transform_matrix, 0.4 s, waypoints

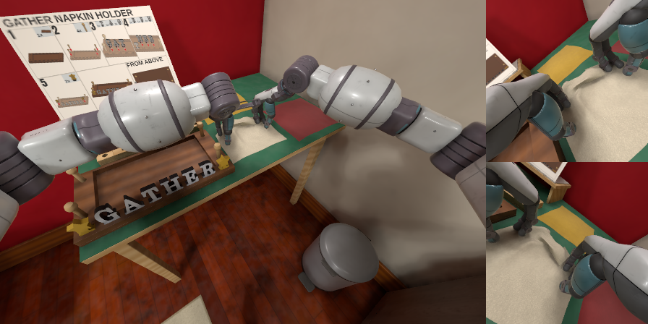R 839 -243 21, -1 0 -100, 91 42 -1, 15, tips 21 38 153, 30 83 154, 5 65 154. L 785 -72 21, -1 -1 -100, -100 -8 1, 39, tips 22 -29 153, 30 -88 154, 6 -89 154. Base. Camera 255 -17 459, 65 -15 -74, -23 -97 0
right matrix: -0.422 0.907 -0.013 0.839 0.907 0.422 0.002 -0.243 0.007 -0.011 -1.000 0.021; gripper: 0.015; thumb: 0.021 0.038 0.153; index: 0.030 0.083 0.154; middle: 0.005 0.065 0.154
left matrix: 0.077 -0.997 -0.012 0.785 -0.997 -0.077 -0.014 -0.072 0.013 0.013 -1.000 0.021; gripper: 0.039; thumb: 0.022 -0.029 0.153; index: 0.030 -0.088 0.154; middle: 0.006 -0.089 0.154
base: 0.000 0.000 0.000

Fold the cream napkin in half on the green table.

right matrix: -0.422 0.906 -0.013 0.840 0.906 0.422 0.002 -0.243 0.008 -0.011 -1.000 0.015; gripper: 0.000; thumb: 0.023 0.060 0.147; index: 0.030 0.070 0.151; middle: 0.006 0.058 0.151
left matrix: 0.076 -0.997 -0.011 0.785 -0.997 -0.076 -0.006 -0.072 0.005 0.011 -1.000 0.015; gripper: 0.040; thumb: 0.021 -0.028 0.153; index: 0.030 -0.089 0.155; middle: 0.005 -0.088 0.155
